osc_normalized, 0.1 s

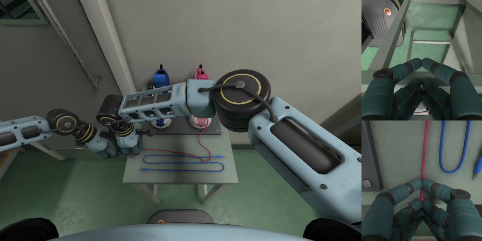R 382 173 836, 0 -1 -100, -100 0 0, 0, tips 19 -6 131, 19 7 130, -19 7 131, -19 -7 131. L 381 234 818, 1 -44 -90, 100 3 0, 0, tips 19 7 130, 19 -7 130, -19 -8 131, -19 7 131. Base. Head 0 55. Camera 140 2 1371, 56 0 -83, 0 -100 0

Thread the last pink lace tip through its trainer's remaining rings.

[0.000, 0.000, 0.000, 0.000, 0.000, 0.000, 1.00, 0.000, 0.000, 0.000, 0.000, 0.000, 0.000, 0.000, 0.000, 0.000, 0.000, 0.000, 0.000, 0.000, 0.000, 0.000, 0.000, 0.000, 0.000, 0.84, 0.000, 0.015, 0.004, 0.000, -0.017, 0.003, 0.000, -0.020, 0.003, 0.000, 0.018, 0.003, 0.000, 0.000, 0.000, 0.000, 0.000]
